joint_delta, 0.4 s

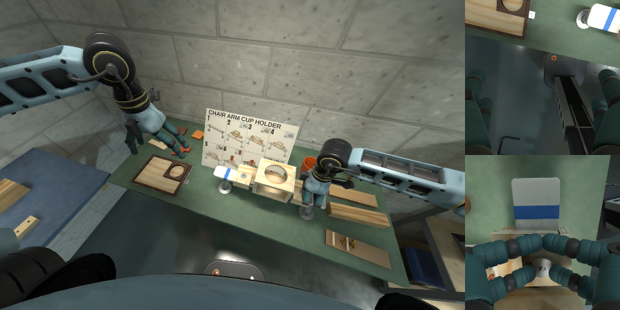R joints 79 62 -97 120 -105 83 73, 391 -240 169, -2 -8 -100, -98 22 0, 0, tips 19 -7 108, 19 7 108, -19 14 109, -19 -15 109. L joints 123 65 -107 122 -71 94 -34, 388 239 372, 0 0 -100, 0 -100 0, 112, tips 19 66 131, 19 -66 131, -19 -66 131, -19 66 131. Torso joints 863. Base. Camera 129 8 697, 62 7 -78, 11 -99 0

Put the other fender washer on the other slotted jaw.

R496498498497495496501500t500500499i500499499m500497498r500503498
